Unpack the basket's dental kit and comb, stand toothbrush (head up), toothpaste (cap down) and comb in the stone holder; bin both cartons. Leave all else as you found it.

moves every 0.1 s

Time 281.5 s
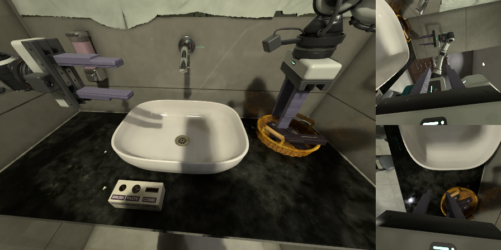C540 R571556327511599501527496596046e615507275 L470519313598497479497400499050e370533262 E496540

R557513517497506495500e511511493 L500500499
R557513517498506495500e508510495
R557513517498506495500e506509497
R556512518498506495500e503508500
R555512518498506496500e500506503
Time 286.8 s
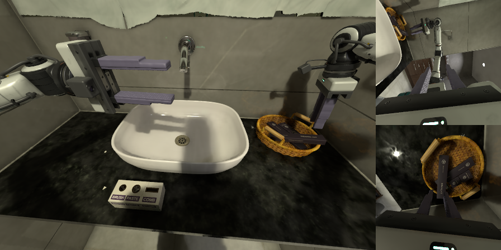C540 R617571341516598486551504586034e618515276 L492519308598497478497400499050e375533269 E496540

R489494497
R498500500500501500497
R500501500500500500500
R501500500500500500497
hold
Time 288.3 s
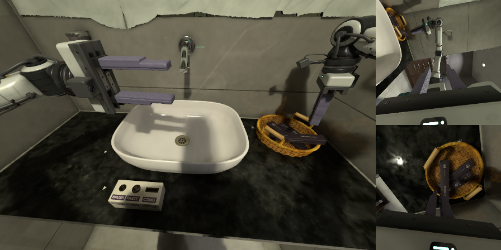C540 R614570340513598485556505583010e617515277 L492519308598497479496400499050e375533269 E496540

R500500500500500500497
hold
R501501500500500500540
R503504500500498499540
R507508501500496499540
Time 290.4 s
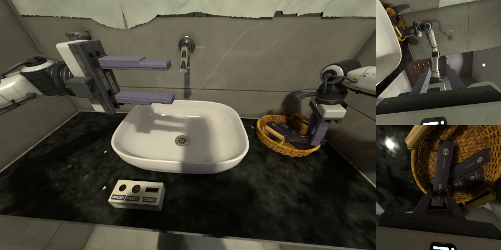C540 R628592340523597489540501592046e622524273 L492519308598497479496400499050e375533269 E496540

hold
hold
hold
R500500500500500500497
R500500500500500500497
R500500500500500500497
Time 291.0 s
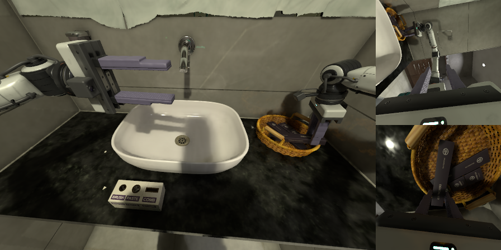C540 R628592340523597489540501592039e622524273 L492519308598497479496400499050e375533269 E496540

R500500500500500500497
hold
R500500500500500500497
hold
hold
R500500500500500500497
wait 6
R498490501 L488500502
R496480502 L478501504
R493471503 L484501503
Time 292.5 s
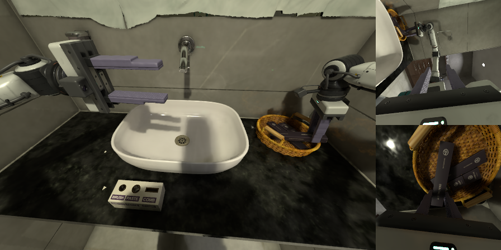C540 R627588341523597489540501592037e622522273 L488519309598497479496400499050e373533267 E496540

R491468503500500500497 L498500500
R488467502500503502500 L513499497
R481469499500508503500e492485504 L520499496
R470473495501516505500 L514500497
R459477491501523508500
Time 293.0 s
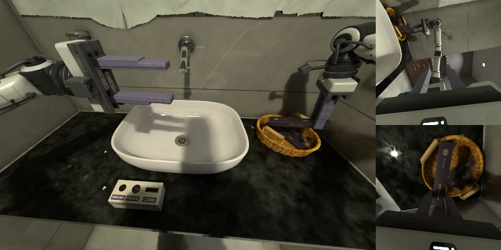C540 R617571341517598488551502586037e618515275 L492519308598497478497400499050e375533269 E496540

R450480487500529511500 L500500500
R445482485498533512500
R443482485496535512500
R443481485495535511500e499494498
R443481485493534511500e499493498
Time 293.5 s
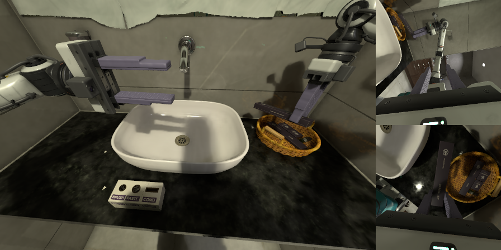C540 R587560333487598483590518540037e618513275 L492519308598497479497400499050e375533269 E496540

R443481485490534511500e499494498
R443481486488534511500
R443481486487533511500
R443480486485532511500
R444479486483531511500
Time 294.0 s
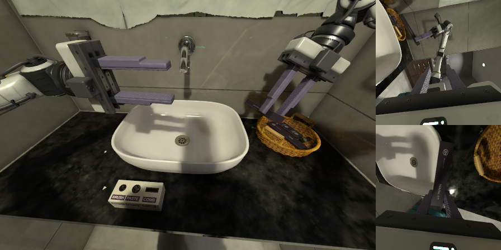C540 R556550326457588480589538474037e617511274 L492519308598497479497400499050e375533269 E496540

R444479486481530511500
R443479486479529511500e499495498
R444478486477528510500
R444478487476527510500
R445479487475525510500
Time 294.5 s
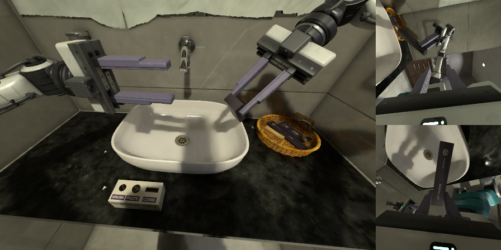C540 R525537318431569479553529420037e616508274 L492519308598497479496400499050e375533269 E496540

R447479487474523510500
R454481490477519509500
R464485493481514507500e496495502
R480493496489508504500
R493498499497503502500
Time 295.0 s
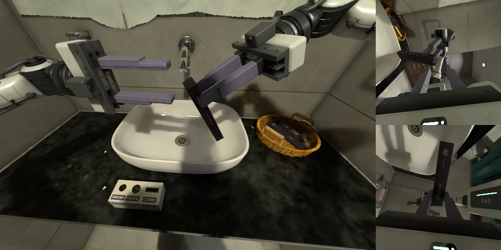C540 R503529313416551480523499403037e614506276 L492519308598497479496400499050e375533269 E496540

hold
hold
hold
hold
hold
L509495503500501503500
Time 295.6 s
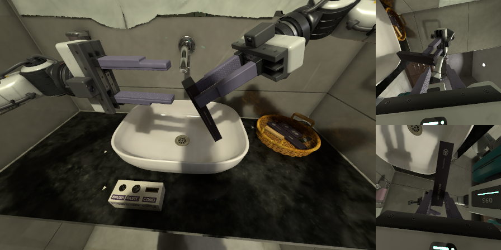C540 R503529313416550481522500403037e614506276 L493519308598497479497400499050e375533269 E496540

L516490506499502505500
L514492505
L507495502
L502496501
L501495500
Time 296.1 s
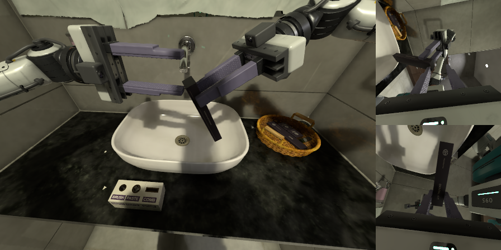C540 R503529313415550481522500402037e614506276 L498516310597501477501400500050e379529274 E496540

L501494500
L500493500
L500492500
L500491500
L502490500
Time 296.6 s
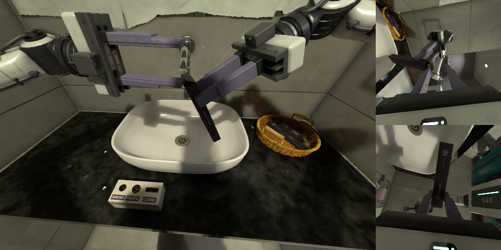C540 R503529313415550481522500403037e614506276 L498511310597501477501400500050e379528274 E496540

L504490500
L506491501
L508492502
L509494502
L507495502
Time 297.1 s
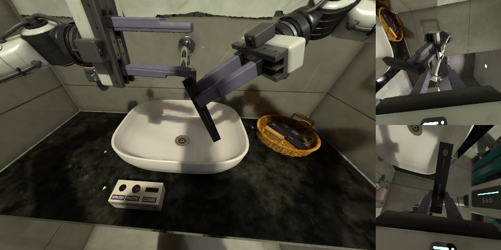C540 R503529313416550481522500403037e614506276 L502507311597501477501400500050e382525277 E496540

L499493500
R500500500 L489493497e494494492
L474499494
L465506492
L475506494
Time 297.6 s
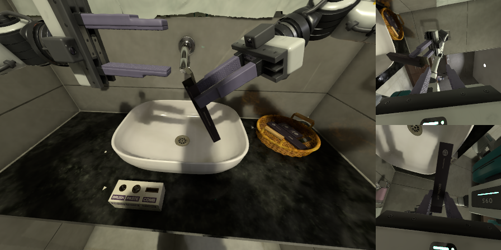C540 R503529313416550481522500403037e614506276 L490507309597501478501400500050e377525271 E496540

hold
hold
hold
B500500499
B499500489
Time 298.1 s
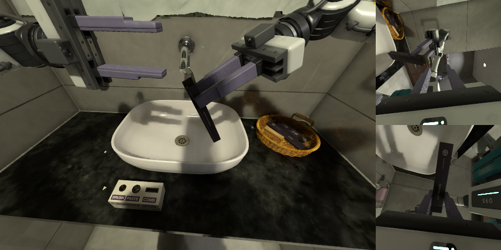C540 R503529313416550481522500403037e614506276 L490507308597501477501400500050e376526269 E496540

B498500472
B497500455
R502500500 L502500500 B496500446
B495500445
B496500453
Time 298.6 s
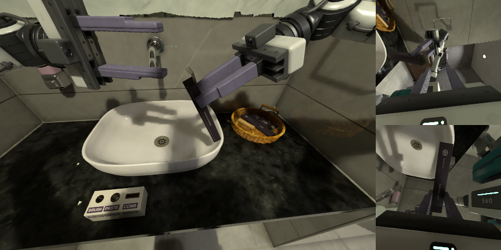C540 R503529313416550481522500403037e613506278 L490507308597501477501400500050e375526268 E496540

B497500468
B499500486
R498500500 L498500500
hold
hold
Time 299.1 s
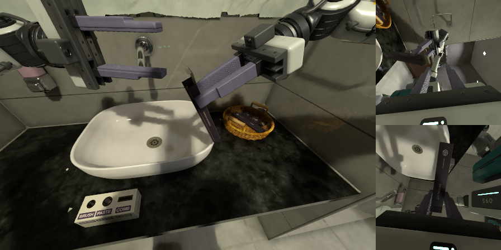C540 R503529313416550481522500403037e614506276 L490507308597501477501400500050e376526270 E496540

hold
R509494502509496498500
R519489505519492496500
R531494507526489495500
R542504509530486494500
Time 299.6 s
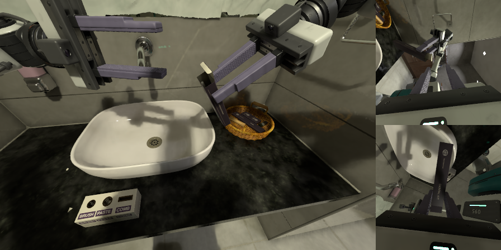C540 R513527316422561487536527411037e616505273 L490507308597501477501400500050e376526270 E496540

R549513511531483492500
R552519512531482491500
R553521512530481490500e515511484
R553523512529480488500e513510484
R548527511528479487500e512512486
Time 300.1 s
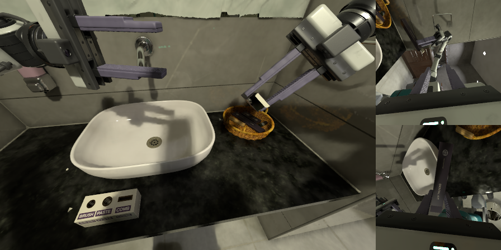C540 R542538322438578502570557457037e624512264 L490507308597501477501400500050e376526270 E496540

R541533510526477486500
R533541508525476485500
R526548506524476485500
R522551506522475484500
R521553506520475482500
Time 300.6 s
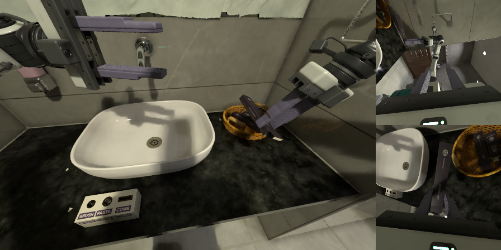C540 R559563325459590516591538519037e630521257 L490507308597501477501400500050e376526270 E496540

R520553505519475481500
R519552505518475482500
R517548504515478485500e505511489
R514543502513484490500
R510532500514491499500
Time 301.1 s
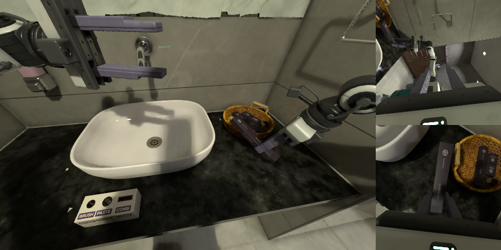C540 R568590327475592531581503559037e633529251 L490507308597501477501400500050e376526270 E496540

R508522496517496507500
R507510493521499514500
R506501491523500518500
R506498492520500517500
R505498494515500513500e490522451
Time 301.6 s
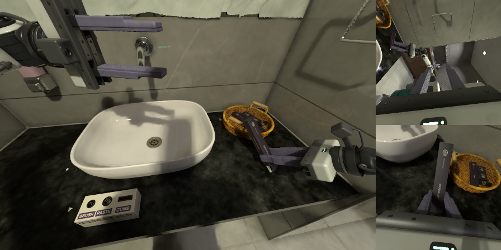C540 R571593323453565560579500561037e634545217 L490507308597501477501400500050e376526270 E496540

R503498498509500507500
R501498500
R497498505499500500500
R493495509497500498500
R489492514494500495500
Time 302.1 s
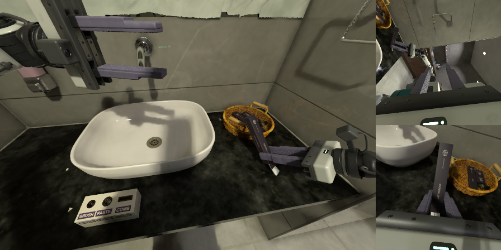C540 R570591326452562562579500561037e634547214 L490507308597501477501400500050e376526270 E496540

R487490517492500494500
R486489518492501493500
R486490518493501493500
R486492518493500494500
R485493519492500494500
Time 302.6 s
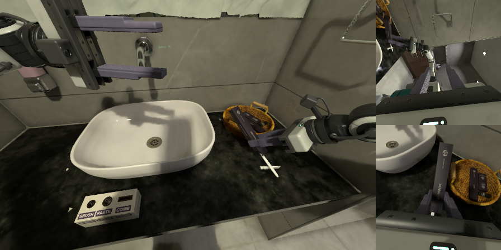C540 R562586336461577551579500561037e636536240 L490507308597501477501400500050e376526270 E496540

R484494519493500494500
R484496520493500494500
R484499520493500495500
R484500520494500495500e479479539
R485502520494500495500e476479537
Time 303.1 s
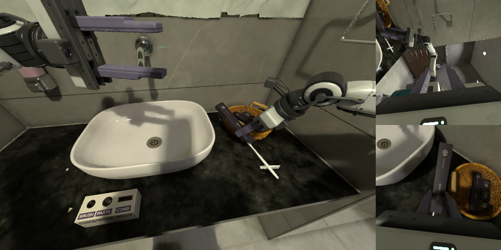C540 R553585347470587540579500561037e627524265 L490507308597501477501400500050e376526270 E496540

R484502520494500495500
R484505520494500494500
R484505520494500495500
R484506520494500495500
R484506521495500495500
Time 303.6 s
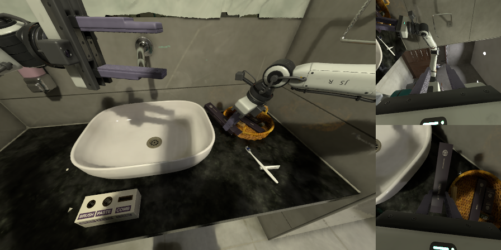C540 R544588359479594528579500561037e612517284 L490507308597501477501400500050e376526270 E496540

R485505519496500496500
R488504515497500498500
R493502508499500499500
hold
hold
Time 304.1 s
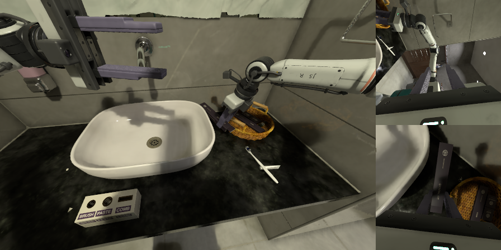C540 R540589364482595524579500561037e602517292 L490507308597501477501400500050e376526270 E496540

R501493499500500500500
R502489496498500498500
R503497487495500496500
R504511479492500494500
R505524475490500492500
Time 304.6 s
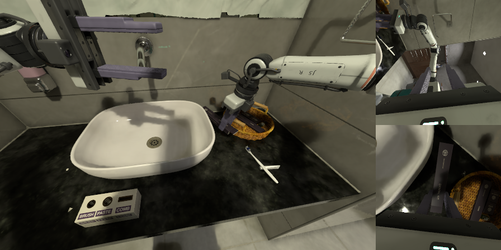C540 R542590357489598515579500561037e601515292 L490507308597501477501400500050e376526270 E496540

R505532475490500492500
R503529482493500495500e494505505
R502522490497500497500
R501513496499500499500
R500507499499500500510
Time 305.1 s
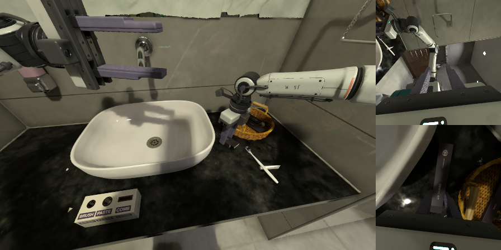C540 R543603350495600506579500561037e598518295 L490507308597501477501400500050e376526270 E496540

hold
hold
R500500500
hold
hold
R500491500
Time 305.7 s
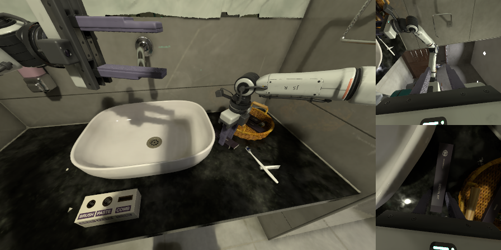C540 R543603350495600506579500561047e598518295 L490507308597501477501400500050e376526270 E496540

R500480500
R501468501500501500500
R504461502
R510460505499502499500
R519463509498503499500
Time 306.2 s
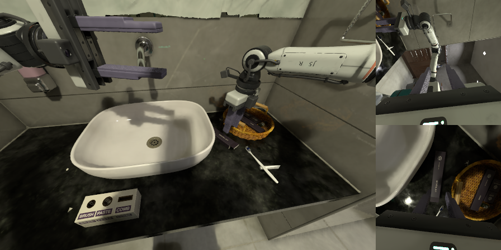C540 R546583352496600505581500559047e598512292 L490507308597501477501400500050e376526270 E496540

R530472515498503499500
R540482521498503499500e501496498
R547490524498503498500
R549494525499503498500
R549501526499504498500
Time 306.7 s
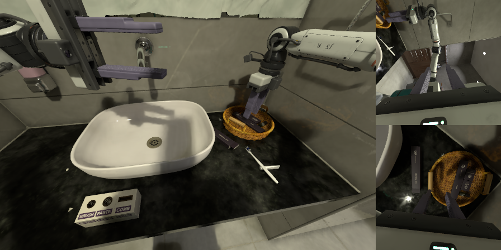C540 R570576364498600502584501554047e599511292 L490507308597501477501400500050e376526270 E496540

R547505525499504498500
R540509521499503498500
R531511516499502498500
R518507509
hold
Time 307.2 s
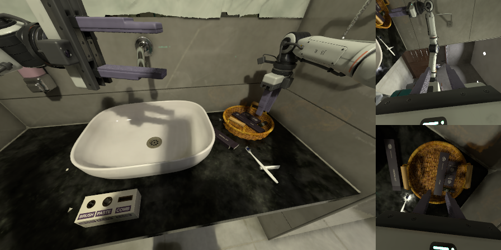C540 R587580372500600499586501550047e593517297 L490507308597501477501400500050e376526270 E496540

R500500501
hold
hold
hold
hold
R500519499500501500466
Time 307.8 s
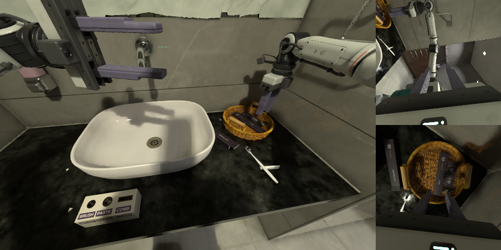C540 R587580372500600500587500550047e593517297 L490507308597501477501400500050e376526270 E496540

R501537499500502500500
R501540499
R500533499500501500500
R499525499
R500518499
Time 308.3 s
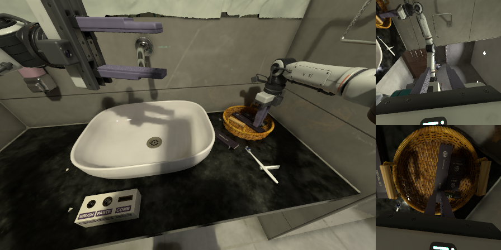C540 R587599371500600500588500548013e596525297 L490507308597501477501400500050e376526270 E496540

R500510500
R500506500
hold
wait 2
R499501499
R497502498
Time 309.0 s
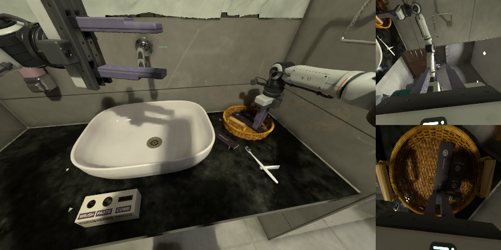C540 R587601371500600500588500548013e597526297 L490507308597501477501400500050e376526270 E496540

R494502497
R492502496
R492502495
R492502495
R492502495
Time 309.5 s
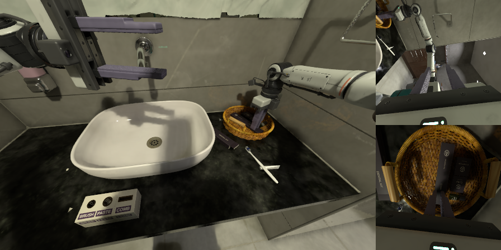C540 R583601369501600500588499548013e598525296 L490507308597501477501400500050e376526270 E496540

R493502495e501495498
R496502497
hold
hold
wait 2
R500500500
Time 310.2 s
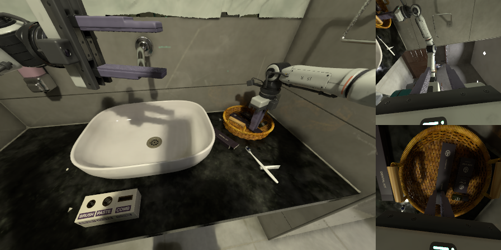C540 R581601368500600500588500548013e598523296 L490507308597501477501400500050e376526270 E496540

R501498501500501500533
R503497502
R505496502500501500500
hold
R500500501
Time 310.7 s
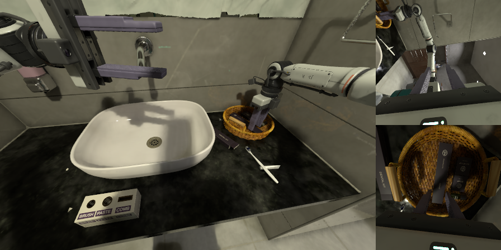C540 R583600369500600500588500547046e598523296 L490507308597501477501400500050e376526270 E496540

R500503501
R500507500
R500509500
R500508500
R500505500
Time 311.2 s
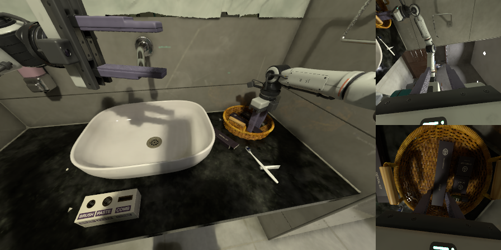C540 R583603369500600500588500547046e598525296 L490507308597501477501400500050e376526270 E496540

hold
hold
R501500500500500500497
hold
R500500500
hold
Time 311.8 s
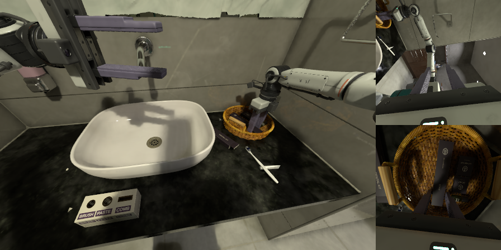C540 R583603369500600500588500547043e598525296 L490507308597501477501400500050e376526270 E496540

R500500500500500500497
hold
R500500500500500500497
hold
R500500500500500500497
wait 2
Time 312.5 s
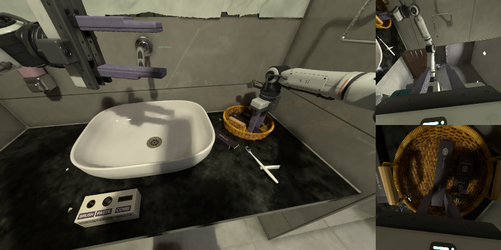C540 R583603369500600500588500547037e598525296 L490507308597501477501400500050e376526270 E496540

R500500500500500500497
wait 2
R500490500 L491513503500499499500
R500479500 L485526505501499497500
R499470500 L491528504501499497500
R499466499500501501500 L504522501500499498500
